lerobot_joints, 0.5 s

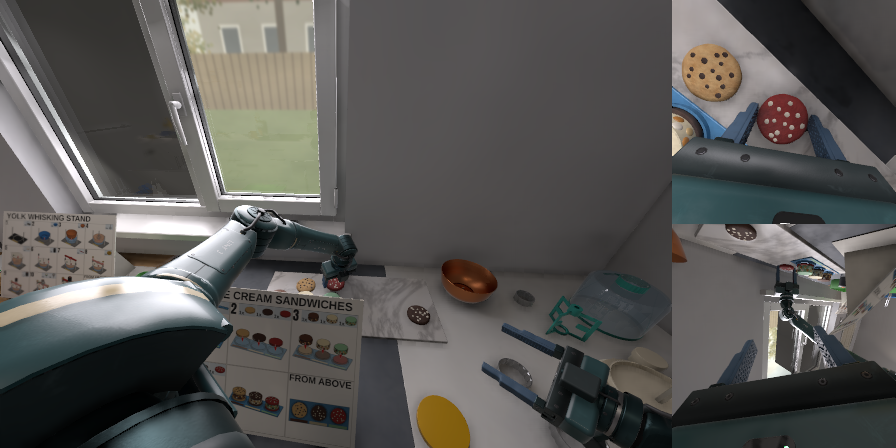R joints 59 47 -84 97 -15 27 59, 477 -26 211, 19 97 -16, -94 14 -30, 80. L joints 79 42 -115 59 -103 56 93, 567 440 29, 15 31 -94, 90 -43 0, 69. Torso joints 463. Base. Head 39 30. Camera 100 57 616, 67 54 -50, 63 -78 0
{"right_j1.pos": 58.9, "right_j2.pos": 47.3, "right_j3.pos": -84.1, "right_j4.pos": 97.4, "right_j5.pos": -15.4, "right_j6.pos": 26.9, "right_j7.pos": 58.7, "right_grip.pos": 73, "left_j1.pos": 78.7, "left_j2.pos": 42.3, "left_j3.pos": -115.4, "left_j4.pos": 58.9, "left_j5.pos": -103.5, "left_j6.pos": 56.2, "left_j7.pos": 93.2, "left_grip.pos": 63, "t1.pos": 463.2, "forward.pos": 0.0, "left.pos": 0.0, "turn_left.pos": 0.0, "pan.pos": 39.0, "tilt.pos": 29.9}

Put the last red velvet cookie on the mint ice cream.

{"right_j1.pos": 58.8, "right_j2.pos": 47.1, "right_j3.pos": -84.1, "right_j4.pos": 97.4, "right_j5.pos": -15.4, "right_j6.pos": 26.6, "right_j7.pos": 58.6, "right_grip.pos": 73, "left_j1.pos": 87.5, "left_j2.pos": 51.9, "left_j3.pos": -116.4, "left_j4.pos": 79.2, "left_j5.pos": -108.9, "left_j6.pos": 62.0, "left_j7.pos": 96.4, "left_grip.pos": 60, "t1.pos": 463.3, "forward.pos": 0.0, "left.pos": 0.0, "turn_left.pos": 0.0, "pan.pos": 38.9, "tilt.pos": 29.9}
